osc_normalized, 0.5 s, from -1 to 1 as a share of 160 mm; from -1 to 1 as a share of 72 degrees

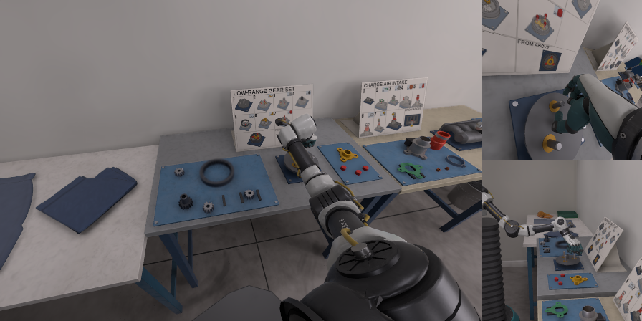R 485 -644 60, 0 0 -100, 40 -92 0, 24, tips 16 20 107, 17 74 108, 6 43 75, -10 39 64, -21 38 58. Base. Head -33 43. Camera 66 -51 640, 60 -39 -69, -54 -84 0

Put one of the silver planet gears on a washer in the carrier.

[-0.004, 0.004, 0.174, 0.000, 0.000, 0.000, 0.50, 0.000, 0.000, 0.000, 0.000, 0.000, 0.000, 0.000, -0.005, -0.027, 0.001, 0.005, 0.011, -0.005, 0.008, 0.010, 0.000, 0.000, 0.000, 0.000, 0.000]
